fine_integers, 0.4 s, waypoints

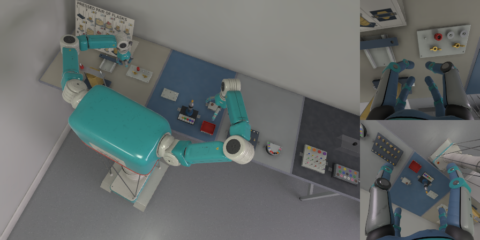R 338 -363 1281, 0 0 -100, 0 100 0, 126, tips 0 -73 123, 72 0 123, 0 72 123, -72 0 123. L 483 323 978, -1 -1 -100, 73 -68 -1, 35, tips 0 24 123, 24 0 123, 0 -24 123, -24 0 123. Base. Camera -293 -350 2419, 38 10 -92, 47 -88 10
33803,-36328,128134,-6,-31413,-4,12610,0,-7258,12321,7243,0,12326,0,7239,12328,-7241,0,12327,48251,32317,97811,28815,12491,-251,3461,0,2391,12322,2448,0,12346,0,-2410,12304,-2374,0,12322,0,0,0

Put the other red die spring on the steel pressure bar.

33808,-36332,128129,-4,-31412,-3,12610,0,-7253,12323,7235,0,12329,0,7235,12329,-7235,0,12329,54161,26576,92157,28893,12216,-210,3436,0,2401,12322,2458,0,12341,0,-2438,12300,-2385,0,12317,4,1,3
